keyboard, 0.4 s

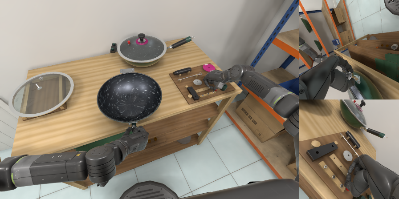R 338 619 569, 9 99 8, -56 -2 83, 0, tips 18 36 106, 19 54 108, 7 43 69, -10 41 61, -21 40 55. L -61 543 264, -15 47 87, -94 -34 2, 18, tips 15 -28 124, 24 -59 125, 5 -63 125, -10 -43 56, -22 -42 51. Base. Head -10 52. Camera 631, 0 79 61, 100 0 0

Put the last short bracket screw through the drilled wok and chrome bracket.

R> r8 w1 L> x15
